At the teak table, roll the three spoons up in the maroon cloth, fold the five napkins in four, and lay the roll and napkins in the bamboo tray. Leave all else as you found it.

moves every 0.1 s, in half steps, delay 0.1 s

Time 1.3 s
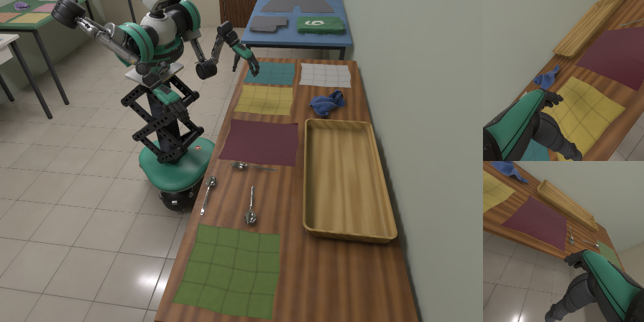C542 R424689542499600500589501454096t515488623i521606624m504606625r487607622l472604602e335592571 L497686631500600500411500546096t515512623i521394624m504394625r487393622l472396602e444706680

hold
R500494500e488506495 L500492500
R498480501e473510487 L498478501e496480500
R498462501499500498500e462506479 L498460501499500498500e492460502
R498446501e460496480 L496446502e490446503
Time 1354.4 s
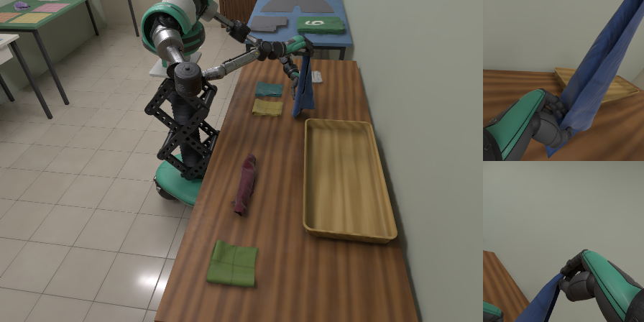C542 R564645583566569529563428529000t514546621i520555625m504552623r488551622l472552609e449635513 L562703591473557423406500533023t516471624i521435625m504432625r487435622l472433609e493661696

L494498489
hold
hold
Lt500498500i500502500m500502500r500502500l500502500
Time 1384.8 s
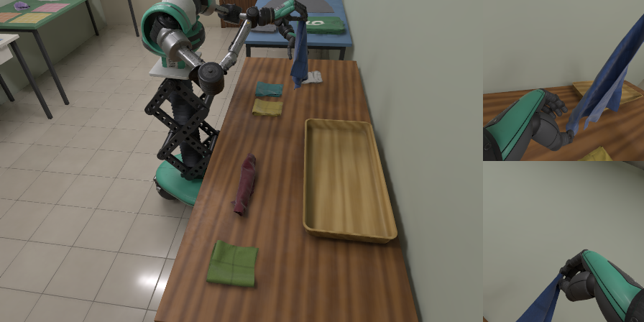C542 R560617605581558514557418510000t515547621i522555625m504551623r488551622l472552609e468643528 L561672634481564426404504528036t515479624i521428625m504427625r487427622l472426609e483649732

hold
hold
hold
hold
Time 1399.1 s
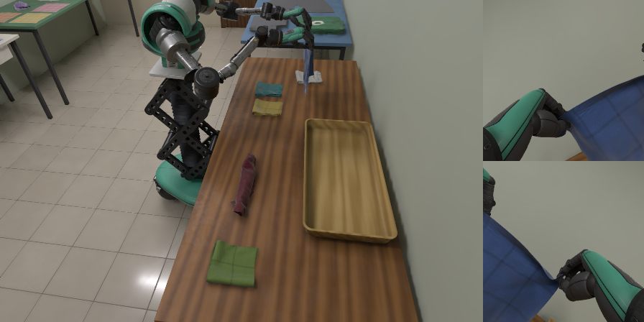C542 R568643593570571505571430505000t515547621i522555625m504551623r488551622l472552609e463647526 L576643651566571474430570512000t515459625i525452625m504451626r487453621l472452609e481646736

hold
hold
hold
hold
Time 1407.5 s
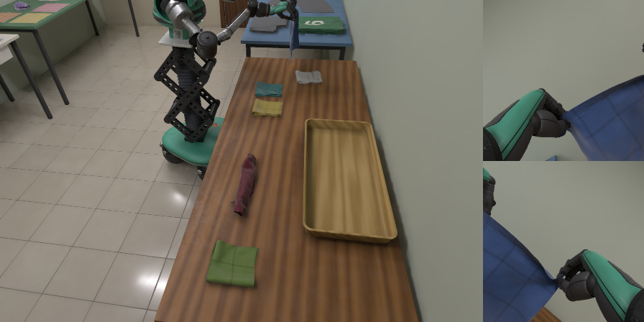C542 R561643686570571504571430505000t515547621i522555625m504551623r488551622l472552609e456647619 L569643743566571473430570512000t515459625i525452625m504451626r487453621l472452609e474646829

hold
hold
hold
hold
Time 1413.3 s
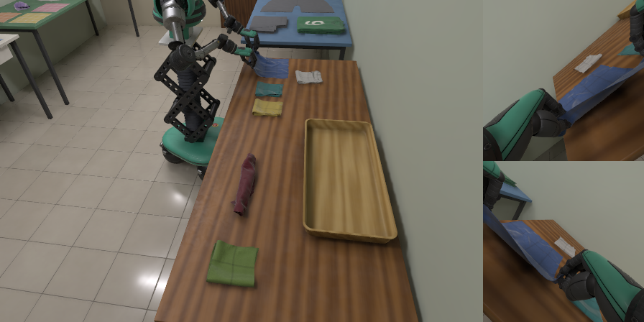C542 R507706688531595501595469505000t515548620i522556625m504551623r488551622l472552609e427658612 L514706746530595492408531524000t515459625i525452625m504451626r487453621l472452609e452654837

hold
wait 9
R503496501 L503496501501500502500
R507494501501502502500 L505494502
R515490499 L512488501501500502500
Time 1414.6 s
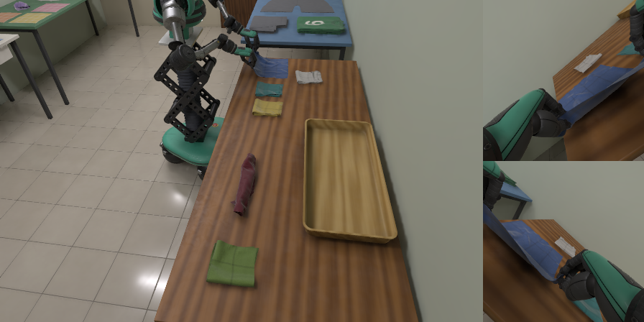C542 R507706688531595501595469505000t515548620i522556625m504551623r488551622l472552609e427658612 L514706746530595492408531524000t515459625i525452625m504451626r487453621l472452609e452654837

R520486499500500504500 L518486500501498502500
R527482500 L524482499502498504500
R529480499500500504500e528492501 L524482499500498504500
R529484499498500505500 L524484499501498506500
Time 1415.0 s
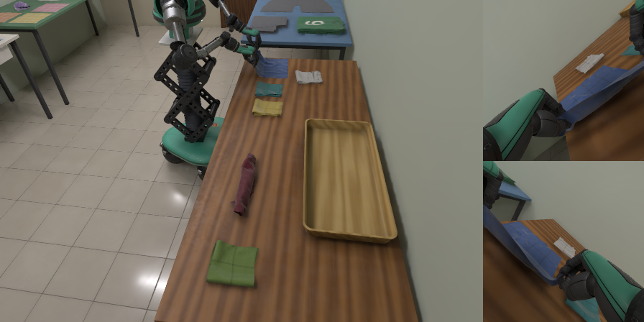C542 R510703688529596501596471504000t515548620i522556625m504551623r488551622l472552609e430658613 L518703746528596493407529523000t515459625i525452625m504451626r487453621l472452609e454654837

R529486499498500505500 L526486498
R529488499500500504500 L526488498502500504500
R526488498501500506500 L527488500500500504500
R526490498501500506500 L527490500501500506500
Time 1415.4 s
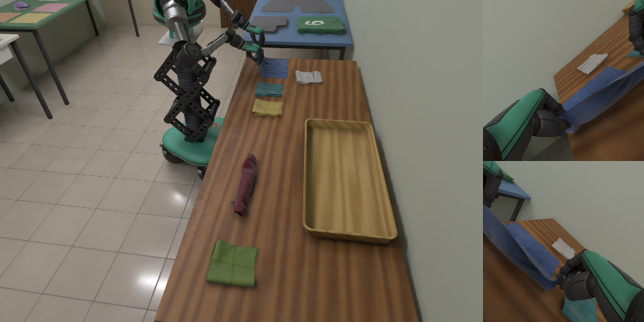C542 R516700688526597501597474504000t515548620i522556625m504551623r488551622l472552609e435657614 L523700746525597494406526523000t515459625i525452625m504451626r487453621l472452609e458654835

R528490497498500505500 L528490497501500506500
R530492498498500505500 L529492496503500505500
R530492498499500507500 L530492498503500505500
R529494496501500506500 L530494498501500506500
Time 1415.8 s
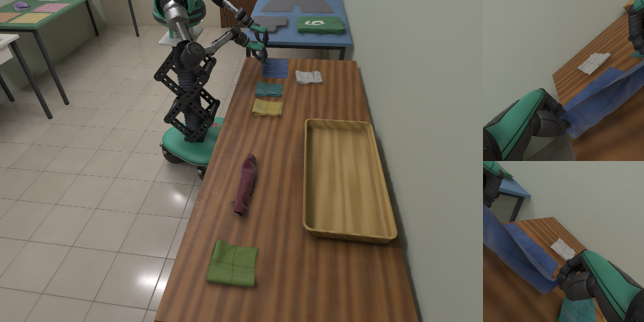C542 R522699688521598500598479504000t515548620i522556625m504551623r488551622l472552609e439657615 L528699745521598495405522523000t515459625i525452625m504451626r487453621l472452609e461655833

R529496496501500506500 L529496496501500506500
R529500496498500505500 L530500498501500506500
R530502498498500505500 L529502496501500506500
R530504498501500506500 L530504498501500506500e522496486
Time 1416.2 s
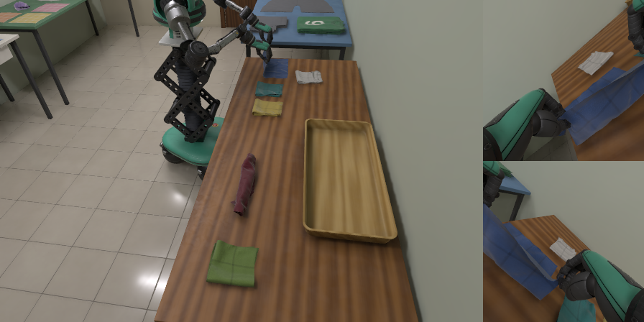C542 R527698687517599500598483504000t515548620i522556625m504551623r488551622l472552609e443657617 L534698745517599496404517523000t515459625i525452625m504451626r487453621l472452609e465655830

R532506497501500506500 L530506498501500506500
R532510497499500507500 L532510497501500506500
R532512497498500505500 L532512497501500506500
R530514498500500504500 L530514498503500505500
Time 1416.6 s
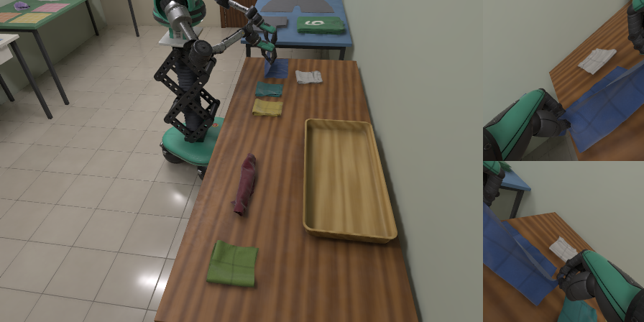C542 R534700686512599500599488504000t515548620i522556625m504551623r488551622l472552609e448657620 L540700744512599497404512523000t515459625i525452625m504451626r487453621l472452609e469655827

R528514497500500504500 L530514498502500504500
R528514497500500504500 L527516495500500504500
R528514497500500504500e520494512 L526516498500500504500
R526518498500500504500 L526516498502500504500
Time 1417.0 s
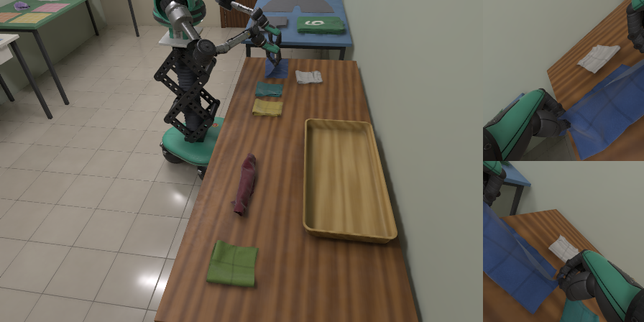C542 R539703686508600500600492504000t515548620i522556625m504551623r488551622l472552609e451657623 L546703744508600498403508523000t515459625i525452625m504451626r487453621l472452609e472656823

R526518498498500505500 L526518498502500504500
R523524497498500505500 L523522497501500506500
R524524499500500504500 L524526499
R523526497500500504500 L524528499500500504500
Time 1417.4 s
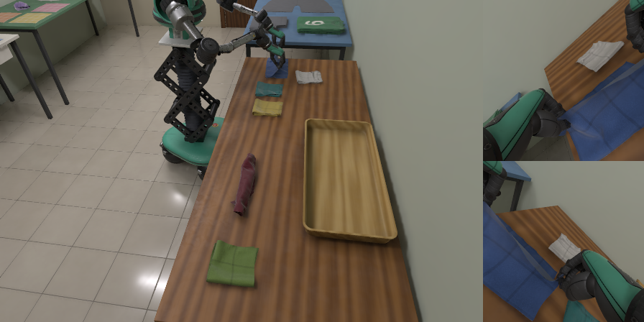C542 R545707685504600500600496505000t515548620i522556625m504551623r488551622l472552609e455657627 L551707743504600499403505524000t515459625i525452625m504451626r487453621l472452609e475657819

R523526497500500504500 L523528497502500504500
R521524498 L519524497502500504500
R517522498499500503500 L517520498502500504500
R511516499 L512514498
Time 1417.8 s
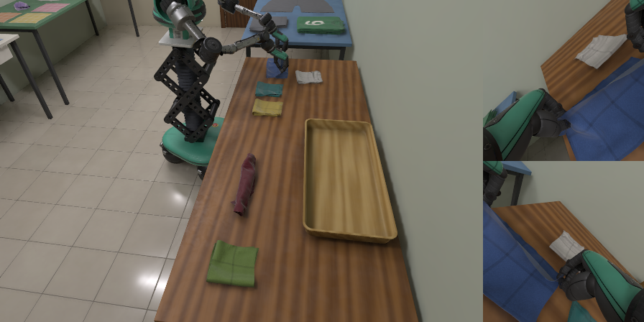C542 R549712685501600500600499505000t515548620i522556625m504551623r488551622l472552609e458658630 L556712743501600500403501524000t515459625i525452625m504451626r487453621l472452609e477659815

R506510499 L509510500
R504504500
hold
hold
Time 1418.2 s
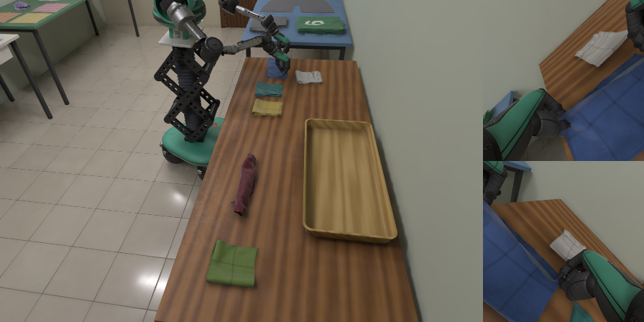C542 R551715685500600500600500505000t515548620i522556625m504551623r488551622l472552609e459658632 L558715743500600500403500524000t515459625i525452625m504451626r487453621l472452609e478659813

hold
hold
R491494500 L494494501
R483490502 L487488500
R472480503501500497500 L477480503498500496500
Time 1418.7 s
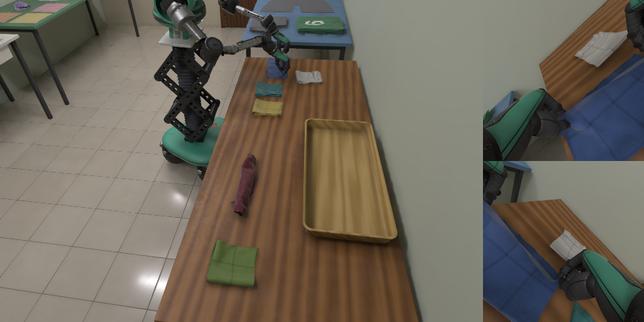C542 R550714685500600500600500505000t515548620i522556625m504551623r488551622l472552609e459658632 L557714743500600500403500524000t515459625i525452625m504451626r487453621l472452609e477659813

R462474504500500496500 L467474506
R454468506500500496500 L461470507500500496500
R452466507500500496500 L458466506499500494500
R454468506502500495500 L460466505
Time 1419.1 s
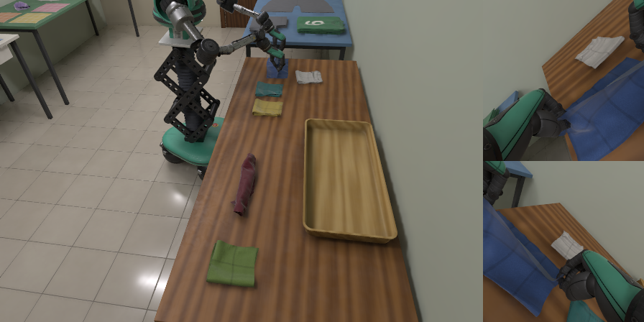C542 R542709686504600500600496505000t515548620i522556625m504551623r488551622l472552609e455658627 L551709744504600499403504524000t515459625i525452625m504451626r487453621l472452609e475658818

R457470504e480492474 L463470506498500496500
R466478504501500497500e485492481 L472478503e492488520
R479484502e492494489 L480486501499500498500
R492496502e498498496 L493494499
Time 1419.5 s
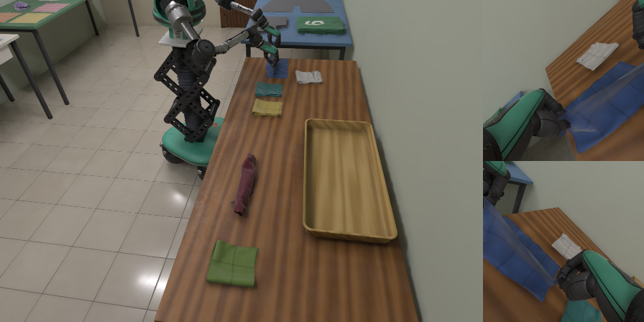C542 R535703687507600500600493505000t515548620i522556625m504551623r488551622l472552609e450657622 L544704744506600498403507524000t515459625i525452625m504451626r487453621l472452609e471657824

R503502501 L503502501501500502500
R511508499499500503500 L511510499502500504500
R515512499500500504500 L515512499502500504500
R517516498501500506500 L517516498500500504500
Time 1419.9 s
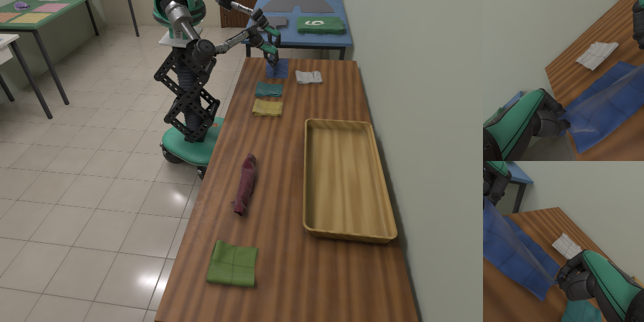C542 R535704687506600500600494505000t515548620i522556625m504551623r488551622l472552609e450657622 L544704744505600499403505523000t515459625i525452625m504451626r487453621l472452609e472656824

R519518497500500504500 L519516497500500504500
R519516497500500504500 L519518497500500504500
R519518497 L519518497502500504500
R519516497499500503500 L519518497
